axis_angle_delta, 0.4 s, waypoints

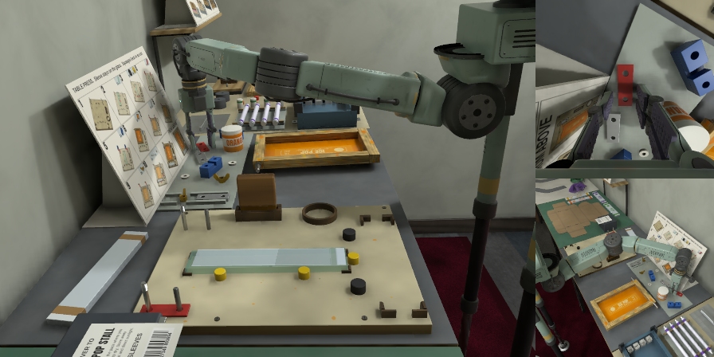R 822 -276 30, 0 0 -100, -91 -41 0, 37. Base. Camera 529 888 454, 9 -90 -42, -100 -7 -7

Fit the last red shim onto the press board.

position: 0.0 0.0 -0.6; rotation: -0.39 -0.91 -0.14 0.1
base: 0.0 0.0 0.0
